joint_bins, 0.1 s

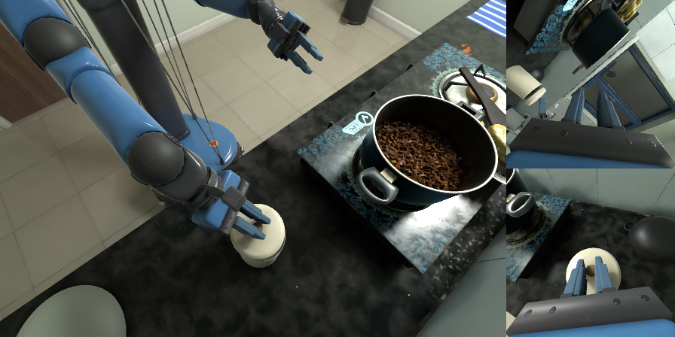R joints -5 36 60 21 -56 148, 779 -89 1049, 61 35 -71, 51 -86 2, 19. L joints 12 -14 111 61 -22 -113, 565 244 1108, 99 -12 -7, 13 59 80, 26. Torso joints 818. Camera 863 -165 1510, -36 28 -89, 62 78 -1

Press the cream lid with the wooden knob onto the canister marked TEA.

128 129 124 128 132 126 1 128 128 128 128 128 128 72 128
